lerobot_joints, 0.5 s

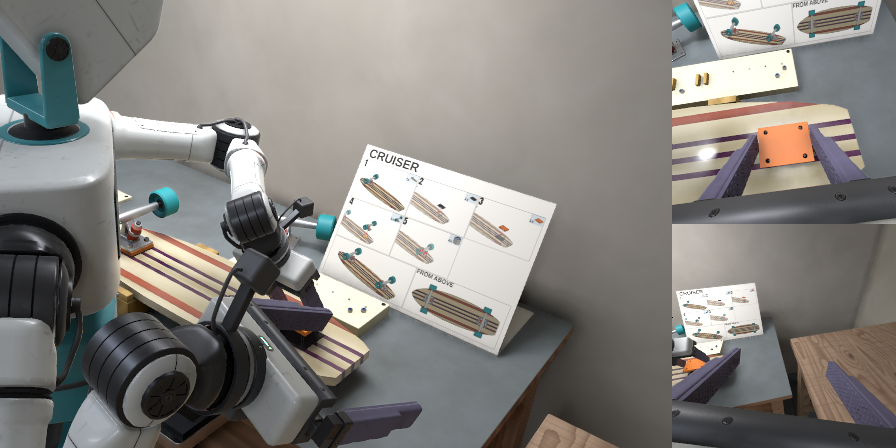R joints -8 46 64 141 -84 90 10, 365 -339 334, 81 41 -43, 36 -91 -19, 128. L joints 80 15 -90 114 -122 113 130, 428 82 108, 41 30 -86, 59 -81 -1, 76. Torso joints 393. Base. Camera 151 -827 748, 30 84 -44, 95 -30 8
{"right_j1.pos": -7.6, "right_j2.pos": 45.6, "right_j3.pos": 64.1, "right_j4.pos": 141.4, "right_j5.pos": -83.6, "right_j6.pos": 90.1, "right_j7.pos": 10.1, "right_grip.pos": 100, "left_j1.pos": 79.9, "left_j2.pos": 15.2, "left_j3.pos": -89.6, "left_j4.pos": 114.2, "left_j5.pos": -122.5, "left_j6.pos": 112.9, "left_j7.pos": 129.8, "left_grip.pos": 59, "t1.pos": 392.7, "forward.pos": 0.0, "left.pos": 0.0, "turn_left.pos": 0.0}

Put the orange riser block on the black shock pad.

{"right_j1.pos": -7.5, "right_j2.pos": 45.8, "right_j3.pos": 64.1, "right_j4.pos": 141.3, "right_j5.pos": -83.5, "right_j6.pos": 90.1, "right_j7.pos": 10.3, "right_grip.pos": 100, "left_j1.pos": 82.6, "left_j2.pos": 15.1, "left_j3.pos": -93.1, "left_j4.pos": 113.8, "left_j5.pos": -120.5, "left_j6.pos": 109.8, "left_j7.pos": 132.0, "left_grip.pos": 55, "t1.pos": 391.6, "forward.pos": -0.1, "left.pos": 0.0, "turn_left.pos": 0.0}
